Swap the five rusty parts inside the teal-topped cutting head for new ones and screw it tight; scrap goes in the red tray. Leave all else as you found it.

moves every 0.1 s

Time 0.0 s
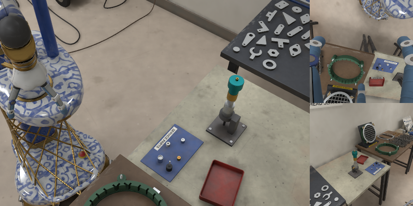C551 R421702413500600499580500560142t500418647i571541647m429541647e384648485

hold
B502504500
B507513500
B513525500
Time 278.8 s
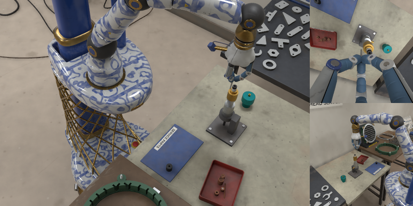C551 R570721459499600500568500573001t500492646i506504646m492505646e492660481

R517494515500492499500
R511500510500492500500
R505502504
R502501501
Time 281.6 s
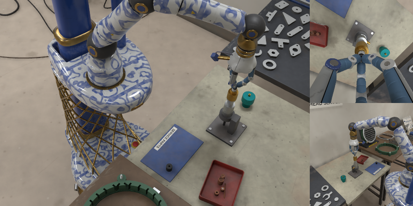C551 R574735462500600500561500579004t500490646i508505647m490505646e495662481

Rt500498500i502501500m498501500
R500498499t500494500i505503500m495503500
R500489500t500489500i510506500m490506500
R500480501t500485500i514508500m486508500
R504478504500496500500t500483500i516509500m484509500
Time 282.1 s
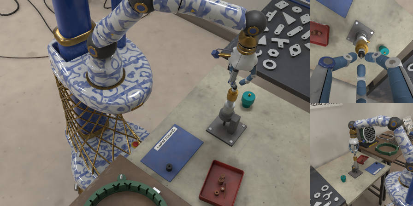C551 R574730462500600500561500579024t500479647i516510646m482510646e495662481

R510483509501492500500t500482500i517510500m483510500
R518494518501490500500t500486500i514508500
R526504527500490500500i509505500
R531514533500490500500
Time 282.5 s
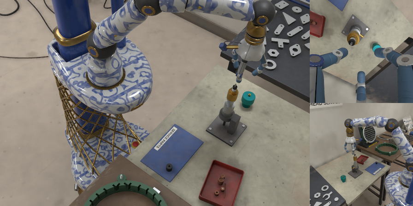C551 R582727470500600500549500587061t500461647i533519646m466519646e501666482

R533522535500490500500
R532530533500489500500
R528537530500489499500
R522543524500490499500
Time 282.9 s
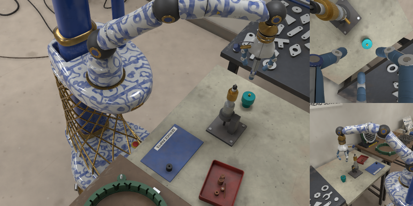C551 R595740485499600500535500594064t500460647i535520646m465520646e514676486

R517547518500490499500
R513550513500490499500
R508550509500490499500
R504545505500490499500
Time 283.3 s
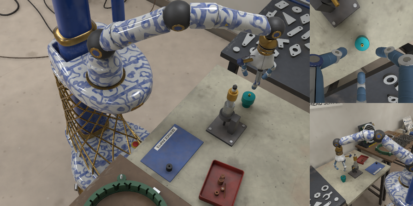C551 R601761491499600500520500598064t500460647i535520646m465520646e522684486

R502537503501490499500
R501527501501490499500
R500519500500491499500
R500510500500494500500
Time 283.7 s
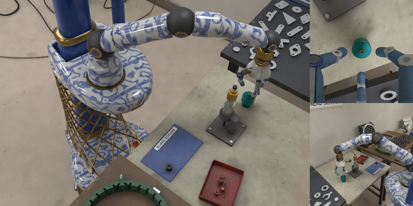C551 R602774492500600500505500600064t500460647i535520646m465520646e524689485

R500503500500498500500
hold
hold
hold
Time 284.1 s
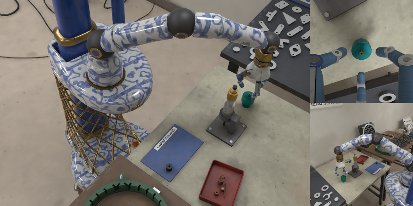C551 R602775492500600500503500600064t500460647i535520646m465520646e525689485

R499508500
R499516500
R500522499
R500525500
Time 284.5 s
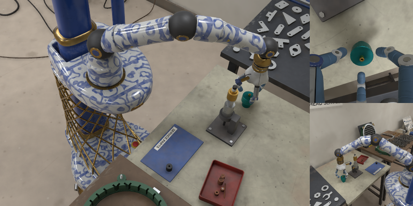C551 R602781491500600500503500600064t500460647i535520646m465520646e526692484

R500521500
R500515500
R499508500
hold
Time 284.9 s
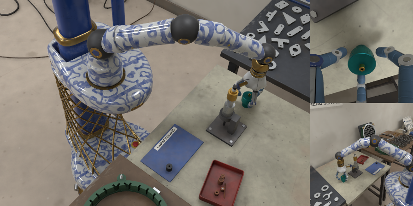C551 R602789492500600500503500600064t500460647i535520646m465520646e527695484

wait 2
Rt500503500i498499500m502499500
R500500500t500505500i496498500m504498500
Rt500505500
Rt500505500i496498500m504498500
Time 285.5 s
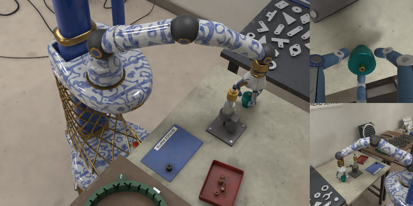C551 R602789491500600500503500600056t500465647i531518646m468518646e527695484

Rt500505500i496498500m504498500
Rt500505500i496498500m504498500
Rt500505500i496498500m504498500
Rt500499500i501500500m504498500
Rt500504499i495497499m505497499
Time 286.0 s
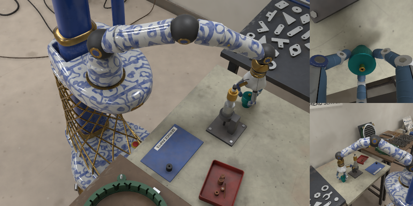C551 R602789491500600500503500600049t500469647i529517647m472517647e527695484

R500500501t500511496i486492495m513492495
Rt500519493i478487490m520488491
Rt500519493i478487490m521488491
R500498500m520488491
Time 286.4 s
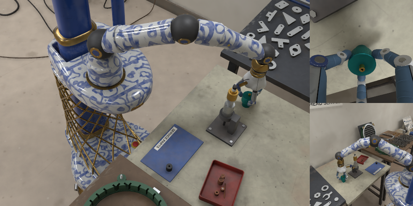C551 R602789492500600500503500600046t500470646i527516646m473516646e527695484

R500491500500499500500
R500481499500498500500
R499470499500495500500
R498460499500492500500
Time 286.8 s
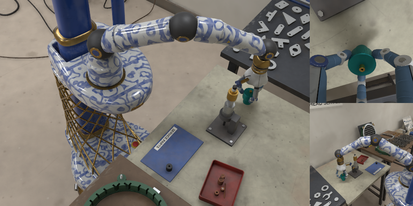C551 R602782491500600500499500600046t500470646i527516646m473516646e526691484

R497453497500491500500
R495449494500491500500
R492448491500491500500
R490449489500491500500
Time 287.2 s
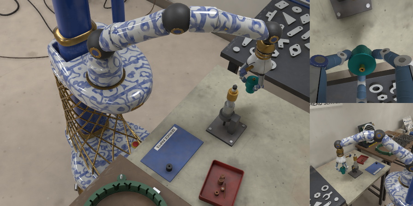C551 R600763490500600500487500599046t500470646i527516646m473516646e520683483

R488451487500491500500
R485452484500491500500
R482454481500491501500
R479457479500491501500
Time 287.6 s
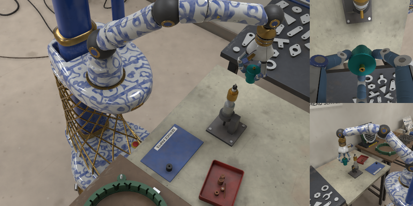C551 R593739482500600500472500596046t500470646i527516646m474516646e512674481

R477459477500491500500
R476461475500492500500
R476465475500492500500
R478469476500491501500
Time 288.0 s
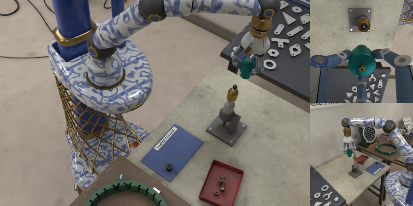C551 R583722472501600500460500592046t500470646i527516646m473516646e502667479

R481474480500491501500
R484481484500491500500
R488491488500491500500
R491498491500492500500
